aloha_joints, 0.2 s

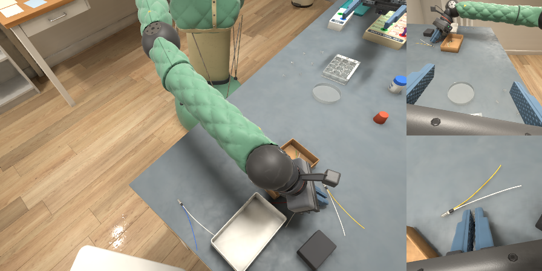R joints 83 -11 -77 28 -68 62 -59, 1015 336 17, 2 71 -70, 100 -3 -1, 5. L joints 56 116 -63 129 -5 31 -93, 534 512 201, 66 -69 -30, -75 -65 -14, 110. Torso joints 490. Camera 1230 96 571, -58 -8 -81, -6 100 -6
[0.984, 2.022, -1.106, 2.245, -0.093, 0.535, -1.627, 1.00, 1.440, -0.200, -1.343, 0.484, -1.189, 1.090, -1.038, 0.05, 0.490]

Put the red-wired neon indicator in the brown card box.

[0.985, 2.023, -1.107, 2.246, -0.093, 0.535, -1.627, 1.00, 1.470, -0.188, -1.336, 0.509, -1.185, 1.107, -1.013, 0.06, 0.490]
